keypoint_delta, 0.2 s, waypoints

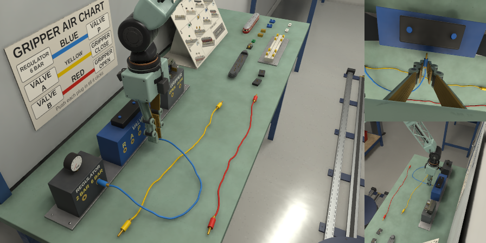R -85 677 752, 6 100 -3, 43 0 90, 13. Base. Camera 750, 0 64 77, 100 0 0

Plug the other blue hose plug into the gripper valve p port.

R497501500506500513494500489 B500500500
